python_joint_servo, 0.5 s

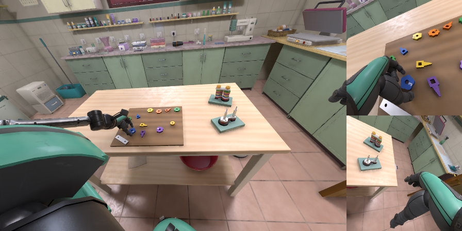R joints 106 47 -62 125 -102 106 -108, 417 -107 1144, 0 0 -100, 100 0 0, 96, tips 15 -12 123, 21 106 124, 4 106 125, -13 107 122, -28 104 102. L joints 74 118 -100 122 40 -29 88, 343 522 826, 18 -18 -97, -71 -70 0, 33, tips 15 -14 125, 15 -80 126, 6 -43 74, -9 -40 66, -21 -39 60. Torso joints 233. Base. Head 34 34. Camera 133 50 1292, 60 46 -65, 56 -83 -8
right.servo_j([1.853, 0.812, -1.077, 2.190, -1.788, 1.854, -1.878])
right.gripper.move(0.096)
right.move_thumb(0.015, -0.012, 0.123)
right.move_index(0.021, 0.106, 0.124)
right.move_middle(0.004, 0.106, 0.125)
right.move_ring(-0.013, 0.107, 0.122)
right.move_little(-0.028, 0.104, 0.102)
left.servo_j([1.294, 2.054, -1.751, 2.134, 0.690, -0.515, 1.531])
left.gripper.move(0.033)
left.move_thumb(0.015, -0.014, 0.125)
left.move_index(0.015, -0.080, 0.126)
left.move_middle(0.006, -0.043, 0.074)
left.move_ring(-0.009, -0.040, 0.066)
left.move_little(-0.021, -0.039, 0.060)
torso.move(0.233)
base.move(0.000, 0.000, 0.000)
head.move(0.597, 0.601)

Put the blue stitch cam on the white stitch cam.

right.servo_j([1.853, 0.811, -1.077, 2.189, -1.788, 1.854, -1.878])
left.servo_j([1.300, 2.046, -1.767, 2.127, 0.668, -0.511, 1.549])
left.gripper.move(0.024)
left.move_thumb(0.015, -0.020, 0.125)
left.move_index(0.015, -0.074, 0.126)
left.move_middle(0.006, -0.043, 0.075)
left.move_ring(-0.010, -0.040, 0.066)
left.move_little(-0.021, -0.039, 0.059)
